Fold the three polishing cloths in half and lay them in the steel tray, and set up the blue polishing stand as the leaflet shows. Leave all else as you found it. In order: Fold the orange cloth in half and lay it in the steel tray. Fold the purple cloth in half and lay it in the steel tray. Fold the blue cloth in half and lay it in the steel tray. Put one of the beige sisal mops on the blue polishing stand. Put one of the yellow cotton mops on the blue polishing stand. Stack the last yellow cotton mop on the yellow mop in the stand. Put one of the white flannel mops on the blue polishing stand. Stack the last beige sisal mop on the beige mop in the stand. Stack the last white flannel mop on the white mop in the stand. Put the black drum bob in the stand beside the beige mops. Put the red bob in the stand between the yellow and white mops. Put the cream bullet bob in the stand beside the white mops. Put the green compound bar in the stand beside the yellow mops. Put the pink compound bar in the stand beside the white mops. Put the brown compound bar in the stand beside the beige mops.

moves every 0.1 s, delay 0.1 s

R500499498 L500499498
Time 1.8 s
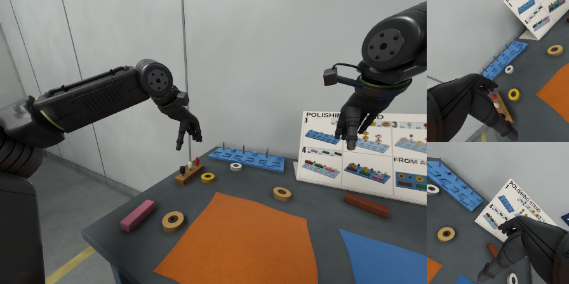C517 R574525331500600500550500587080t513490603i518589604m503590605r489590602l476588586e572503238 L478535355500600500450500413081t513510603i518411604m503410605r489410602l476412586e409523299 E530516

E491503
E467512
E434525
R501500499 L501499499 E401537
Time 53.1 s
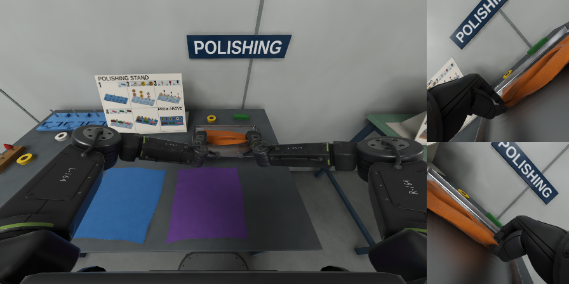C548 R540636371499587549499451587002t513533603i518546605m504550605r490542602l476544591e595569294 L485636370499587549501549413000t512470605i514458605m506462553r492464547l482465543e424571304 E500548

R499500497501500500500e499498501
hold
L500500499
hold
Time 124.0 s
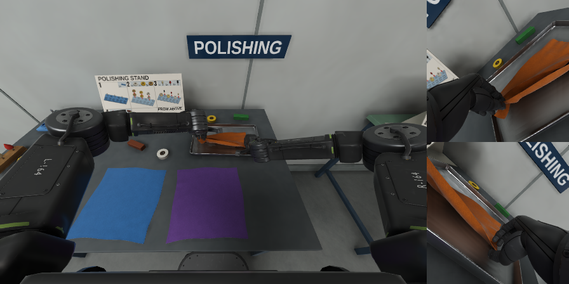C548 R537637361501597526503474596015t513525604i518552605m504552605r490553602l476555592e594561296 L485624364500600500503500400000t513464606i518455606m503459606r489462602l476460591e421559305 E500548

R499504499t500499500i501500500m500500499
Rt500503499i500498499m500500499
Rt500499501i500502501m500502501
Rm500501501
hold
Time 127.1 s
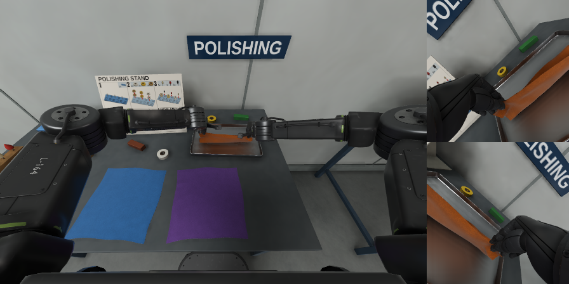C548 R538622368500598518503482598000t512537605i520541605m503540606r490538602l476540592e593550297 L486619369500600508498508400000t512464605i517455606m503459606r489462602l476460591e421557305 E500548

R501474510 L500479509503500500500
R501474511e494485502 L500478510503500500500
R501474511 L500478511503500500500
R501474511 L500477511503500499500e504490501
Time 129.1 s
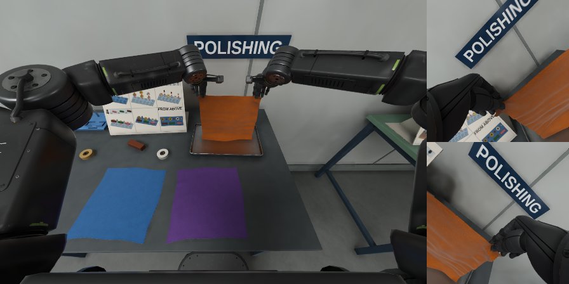C548 R539576378500598517503483598000t512537605i521541605m502540606r490538602l476540592e591528293 L486576380500598517497517402000t512464605i517455606m503459606r489462602l476460591e423537304 E500548

R499485499 L499486499
L499491499
hold
hold
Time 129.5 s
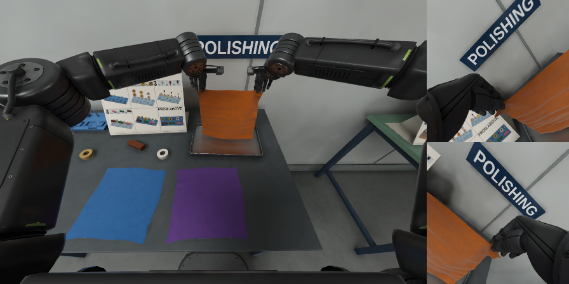C548 R539571378500598517503483598000t512537605i521541605m502540606r490538602l476540592e591527292 L486571380500598517497517402000t512464605i517455606m503459606r489462602l476460591e424535303 E500548

hold
hold
hold
hold
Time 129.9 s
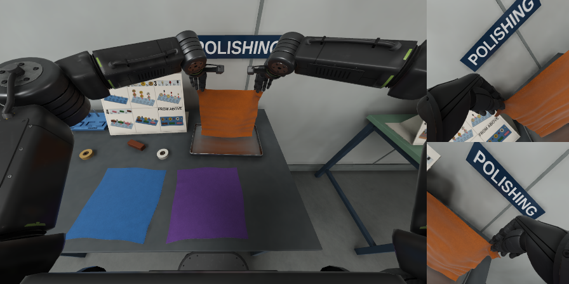C548 R539570378500598517503483598000t512537605i521541605m502540606r490538602l476540592e591527292 L486570380500598517497517402000t512464605i517455606m503459606r489462602l476460591e424535303 E500548

hold
hold
hold
hold
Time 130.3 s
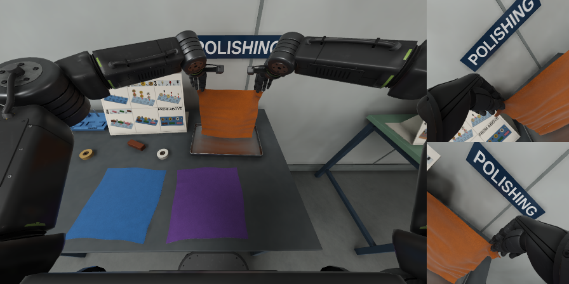C548 R539570378500598517503483598000t512537605i521541605m502540606r490538602l476540592e591527292 L486570380500598517497517402000t512464605i517455606m503459606r489462602l476460591e424535303 E500548

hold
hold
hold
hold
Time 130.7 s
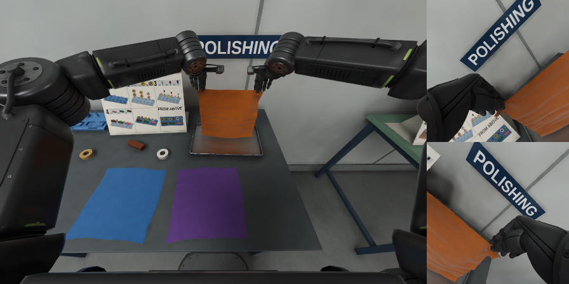C548 R539570378500598517503483598000t512537605i521541605m502540606r490538602l476540592e591527292 L486570380500598517497517402000t512464605i517455606m503459606r489462602l476460591e424535303 E500548

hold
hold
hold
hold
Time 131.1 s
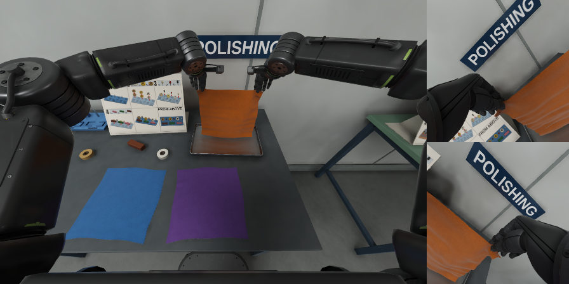C548 R539570378500598517503483598000t512537605i521541605m502540606r490538602l476540592e591527292 L486570380500598517497517402000t512464605i517455606m503459606r489462602l476460591e424535303 E500548

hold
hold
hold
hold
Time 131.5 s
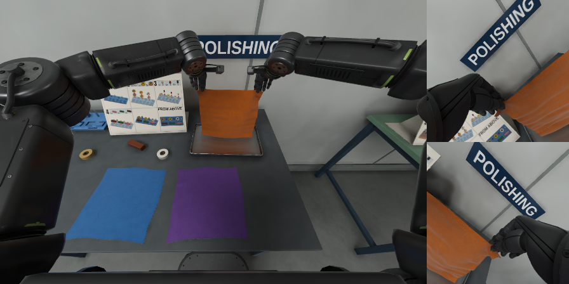C548 R539570378500598517503483598000t512537605i521541605m502540606r490538602l476540592e591527292 L486570380500598517497517402000t512464605i517455606m503459606r489462602l476460591e424535303 E500548

R500499498 L499499497
R499499494 L499500493
R499499489e503496496 L499500488
R498499482 L498500482
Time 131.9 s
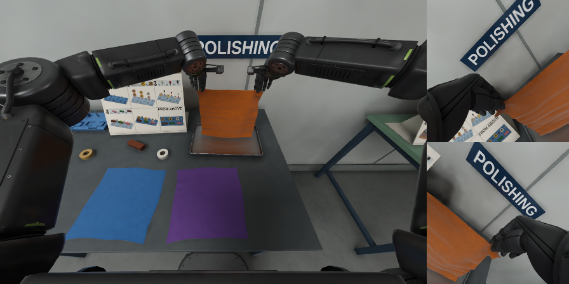C548 R539570378500598517503483598000t512537605i521541605m502540606r490538602l476540592e591526292 L486570379500598517497517402000t512464605i517455606m503459606r489462602l476460591e423535303 E500548

R498500477 L498500477
R498501473 L497500473e488491493
R498501473 L498501472e490486492
R499502473 L498502472e491486492
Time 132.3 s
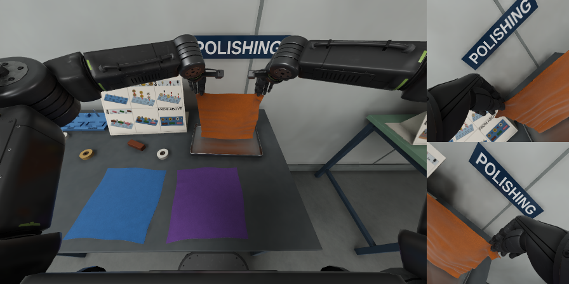C548 R539571371500598518503482598000t512537605i521541605m502540606r490538602l476540592e595525289 L486571373500598518497518402000t511464606i517455606m503459606r489462602l476460591e419534301 E500548

R499503473499499500500 L498503473e492487492
R499504475 L498504475e494486492
R498503478 L498504478e494489493
R499503482 L498503482e497493496
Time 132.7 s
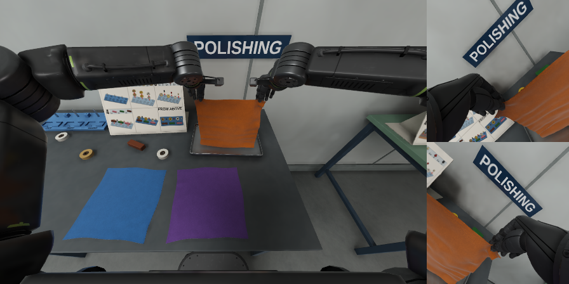C548 R538572362500598518503482598000t512537605i521541605m502540606r490538602l476540592e599525286 L485572364500598518497518402000t511464606i517455606m503459606r489462602l476460591e416528298 E500548

R499503486 L499503486
R500505494 L499505494
R500508501 L499509501
R500513507 L499513508
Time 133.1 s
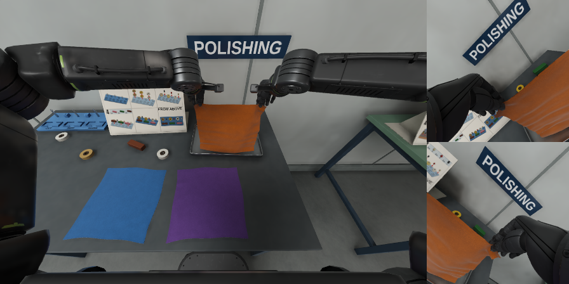C548 R538573358500598517502483598000t512537605i521541605m502540606r490538602l476540592e600525284 L485573359500598518497518402000t511464606i517455606m503459606r489462602l476460591e414527297 E500548

R500517512 L500517512
R500518515502500500500 L500518515501500500500
R501518516503500500500 L500518516502500500500
R500516517504500500500 L500517517503500500500
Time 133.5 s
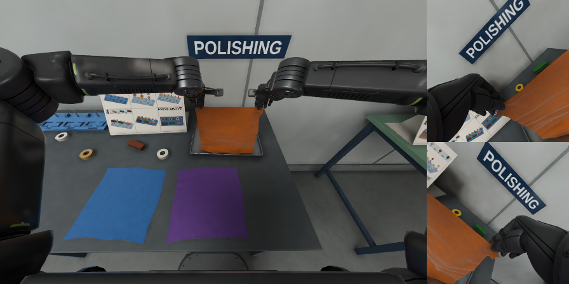C548 R538579361500599517502483598000t512537605i521541605m502540606r490538602l476540592e599528286 L485578363500598517497517402000t511464606i517455606m503459606r489462602l476460591e416530299 E500548

R500516517e491507511 L500516517504500500500
R500516518503500500500 L500516517504500499500
R501516518503500500500 L500516518504500499500
R501516518504500500500 L500516518
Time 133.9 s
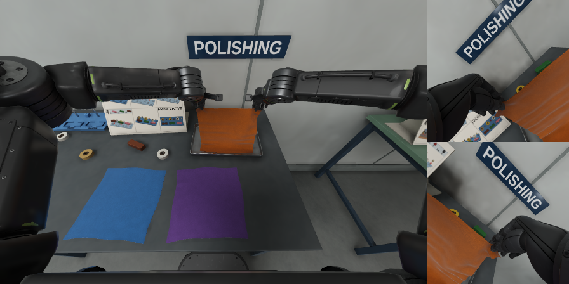C548 R538585368500598520503480598000t512537605i521541605m502540606r490538602l476540592e597531290 L485584369500598521497521402000t511464606i517455606m503459606r489462602l476460591e418534301 E500548

R501516518504500500500 L500516518503500500500
R500516518504500500500 L500516518504500500500
R500516517504500499500 L500517518504500500500
R500516517504500499500 L500516518504500500500
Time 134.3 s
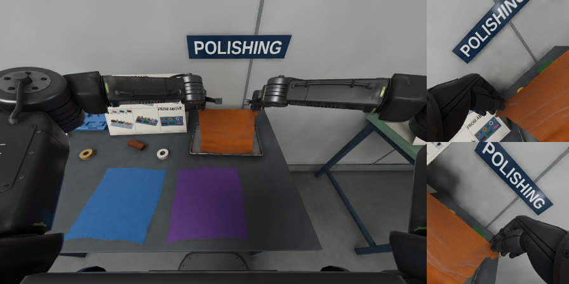C548 R539590375500597524503476597000t512537605i521541605m502540606r490538602l476540592e594535293 L485590376501597524498524403000t511464606i517455606m503459606r489462602l476460591e420539303 E500548

R500515518504500500500 L500516517504500500500
R500516518504500500500 L500516517504500500500
R501516518504500500500e489512510 L500517517504500500500
R501516517505500500500 L500516518505500500500
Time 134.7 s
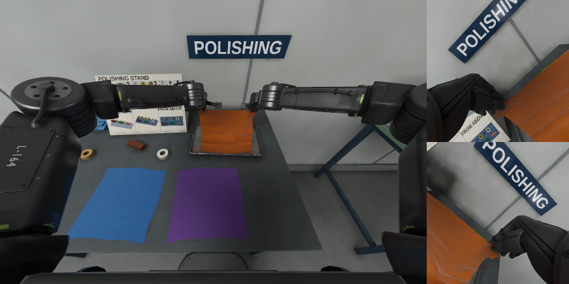C548 R539596381501596528503472596000t512537605i521541605m502540606r490538602l476540592e592539296 L486596382500596528497528404000t511464606i517455606m503459606r489462602l476460591e423544305 E500548

R501516517505500500500 L500517518505500499500
R500516517505500500500 L500516517505500499500
R500516517504500500500 L500516517504500499500
R500515516504500500500 L500515516504500500500
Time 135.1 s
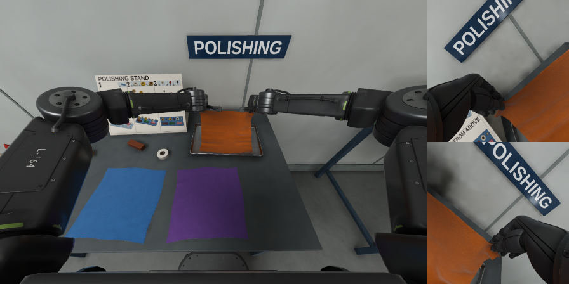C548 R539602388501595533502467595000t512537605i521541605m502540606r490538602l476540592e588543299 L486602389501595532498532405000t511464606i517455606m503459606r489462602l476460591e427549306 E500548

R500513514504500500500 L500513514504500500500
R500510511 L500511511
R500507508503500500500 L500507508503500500500
R500504504 L499504504
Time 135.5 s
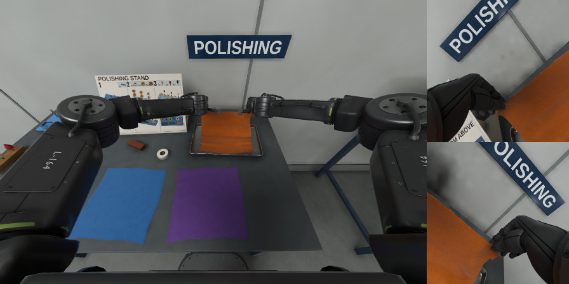C548 R539607393501593536502464593000t512537605i521541605m502540606r490538602l476540592e585548301 L486607395501593536498536407000t511465606i517455606m503459606r489462602l476460591e430554307 E500548

R500501501 L499501501
hold
hold
R500499499
L499500499
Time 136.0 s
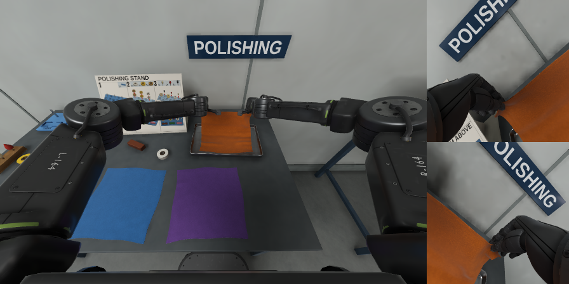C548 R539608395501593538503462593000t512537605i521541605m502540606r490538602l476540592e585550302 L486608396501593537498537407000t511465606i517455606m503459606r489462602l476460591e431555308 E500548

R500502500 L499502499
R500504499 L499504498
R499505493501500500500 L499505493501500500500
R499505485502500500500e506502497 L499506486502500500500e494501499
R499505480502500500500 L499505480503500500500
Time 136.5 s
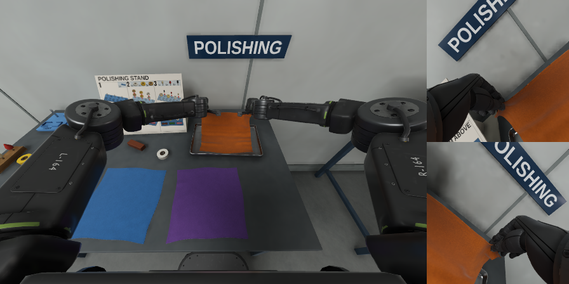C548 R539610395501593538502462593000t512537605i521541605m502540606r490538602l476540592e585551302 L486610396501593538498538407000t511465606i517455606m503459606r489462602l476460591e431556307 E500548

R499505478502500499500 L498505478
R499507479502500500500 L498507479502500500500
R499509480502500500500 L498509480
R499511481 L499511481501500500500
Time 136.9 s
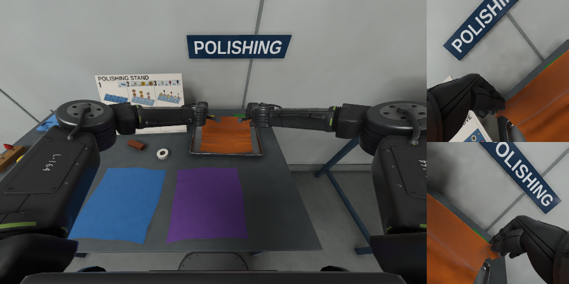C548 R539611388501591540502460591000t512537605i521541605m502540606r490538602l476540592e589551300 L486611389501591540498540409000t511465606i517455606m503460606r489462602l476460591e427556307 E500548

R499512482501500500500 L499512482501500500500
R499513482501500500500 L499513482501500500500
R499513482 L499513482501500500500e497506499
R499512482501500500500 L498513482501500500500
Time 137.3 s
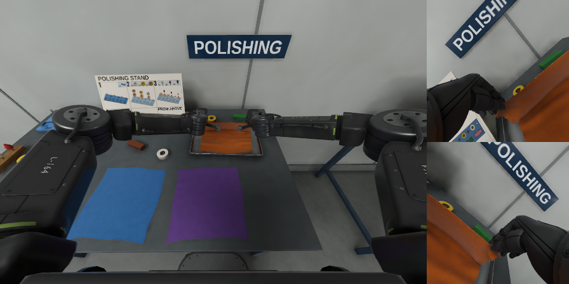C548 R539616382501591542503458591000t512537605i521541605m502540606r490538602l476540592e592555298 L486616383501591542498542409000t511465606i517455606m503460606r489462602l476460591e424559306 E500548

R499513482501500500500e504506497 L498513482501500500500
R499513483 L498513482501500500500
R499513483501500500500 L499512483
R499513482 L499513483501500500500
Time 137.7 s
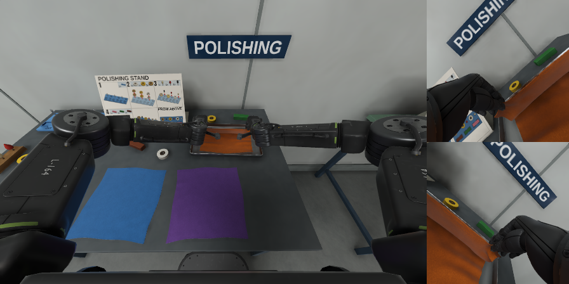C548 R539621376501590543503457590000t512537605i521541605m502540606r490538602l476540592e593557297 L485621378501590543498543410000t511465606i517455606m503460606r489462602l476460591e422561305 E500548

R499512482 L499513483
R499512482 L499513482
R499512482 L498513482
R499513482 L498512482
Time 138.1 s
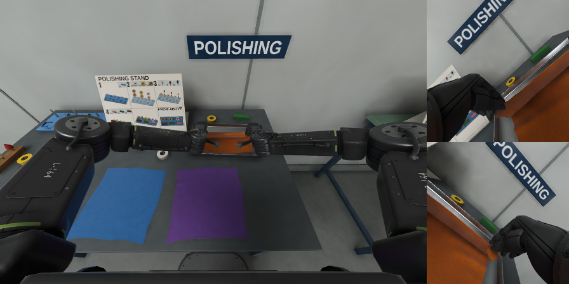C548 R538625371501590544503456590000t512537605i521541605m502540606r490538602l476540592e595560295 L485625372501590544498544410000t511465606i517455606m503460606r489462602l476460591e420564304 E500548

R499513483e501506498 L498512483e499506499
R499512483 L499513482
R500512483 L499512483
R500511483 L499511483
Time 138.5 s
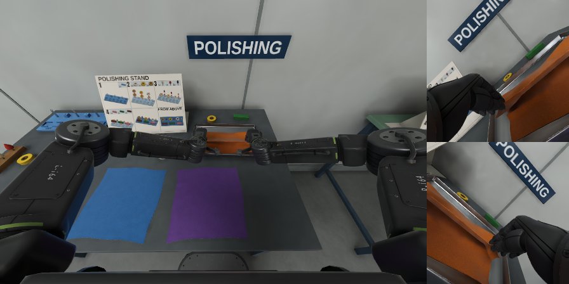C548 R538630365501590544503456590000t512537605i521541605m502540606r490538602l476540592e596563294 L485630366501590544498544410000t511465606i517455606m503460606r489462602l476460591e419567303 E500548

R500510484 L499509485
R499507488 L499508487
R499506490 L499506491
L499503494
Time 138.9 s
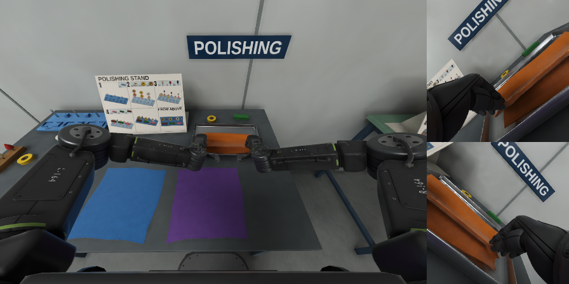C548 R538634360501590543503457590000t512537605i521541605m502540606r490538602l476540592e597566293 L485633361501590544498544410000t511465606i517455606m503460606r489462602l476460591e419570303 E500548

L499501497
hold
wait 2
R500498499 L499498499499500500500i500512496
R500497499499500500500t501510497i497495498m501499499r499504501l499504501 L499497499498500500500t502489496i501507497m500500498r500496500l500497501
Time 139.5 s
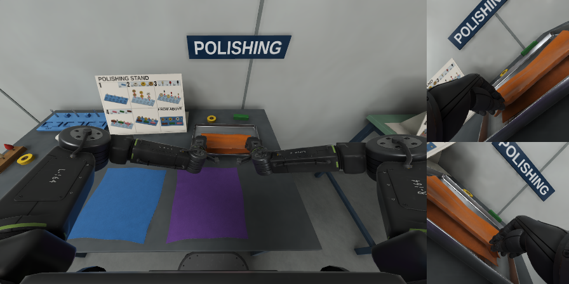C548 R538635359501590543503457590000t512537605i521541605m502540606r490538602l476540592e597566293 L485634360501590544498544410000t511465606i517455606m503460606r489462602l476460591e418570302 E500548

R500496499498500500500t501498499i498504500m500508499r500509501l499511501 L500496499498500500500t501501499i501498499m500492500r500492500l499492501
R500495498497500500500t501490499i498511500m500512499r500513501l499515501 L500496498497500500500t501508499i500492500m500487501r500486500l500489501
R500491497494500500500t501487499i499513500m501511500r500509500l501511500 L499492497495500500500t501509498i499489500m500489500r500490500l500487500
R501487495491500500500t501488499i498510499m501509500r500507499l501505499e502482501 L498487495492500500500t501509498i500490499r500493500l501492500e496482502
